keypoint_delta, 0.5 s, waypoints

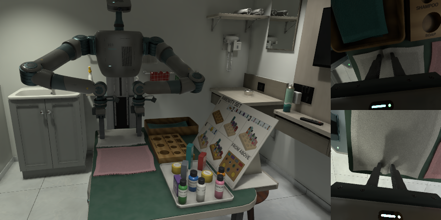R -334 510 1220, 0 100 -1, 23 0 -97, 31. L -139 510 1266, -1 100 0, 23 0 -97, 31. Base. Camera 525, 1 28 96, 100 -2 0

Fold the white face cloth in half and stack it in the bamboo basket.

R500502500502500493499500509 L500502500499500509502499493 B500500500
